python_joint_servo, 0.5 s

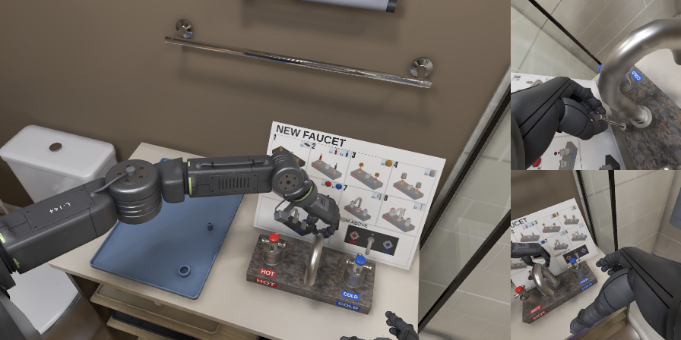R joints 11 76 -1 123 80 -54 76, 488 -277 260, 16 74 -65, 92 -35 -18, 81, tips 13 -10 103, 18 89 104, 3 90 105, -11 90 102, -24 88 86. L joints 83 -1 -88 38 97 -51 -26, 667 -73 143, 4 2 -100, -51 86 0, 6, tips 12 -28 104, 20 -47 105, 5 -46 105, -9 -36 47, -18 -35 43. Torso joints 758. Base. Camera 182 -295 885, 52 46 -72, 67 -74 1
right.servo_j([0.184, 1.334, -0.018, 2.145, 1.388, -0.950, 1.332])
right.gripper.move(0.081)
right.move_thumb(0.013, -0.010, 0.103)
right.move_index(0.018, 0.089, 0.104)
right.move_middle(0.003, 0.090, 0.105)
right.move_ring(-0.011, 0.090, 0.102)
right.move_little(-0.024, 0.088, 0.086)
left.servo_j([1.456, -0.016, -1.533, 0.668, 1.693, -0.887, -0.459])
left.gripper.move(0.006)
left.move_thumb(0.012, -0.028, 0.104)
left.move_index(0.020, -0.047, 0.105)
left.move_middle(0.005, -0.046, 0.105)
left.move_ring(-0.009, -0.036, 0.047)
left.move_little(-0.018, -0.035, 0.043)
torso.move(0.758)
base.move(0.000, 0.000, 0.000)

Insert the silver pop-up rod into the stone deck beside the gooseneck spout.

right.servo_j([0.183, 1.334, -0.017, 2.145, 1.388, -0.950, 1.331])
left.servo_j([1.429, -0.025, -1.529, 0.646, 1.689, -0.869, -0.481])
left.gripper.move(0.000)
left.move_thumb(0.014, -0.042, 0.099)
left.move_index(0.018, -0.040, 0.103)
left.move_middle(0.005, -0.040, 0.102)
